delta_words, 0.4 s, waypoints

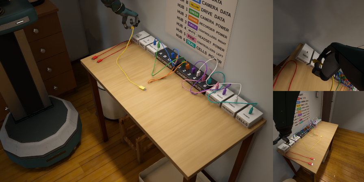R -62 785 1361, 7 99 -12, 92 -2 38, 3, tips 19 34 107, 19 57 107, 6 45 62. Base. Camera 897, -3 68 73, 100 5 0

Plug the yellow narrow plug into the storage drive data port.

R right 40 down 11 away 28 tipnear 8 ccw 13 tipright 4 close 3t500513493i503488493m500500500 B500500500
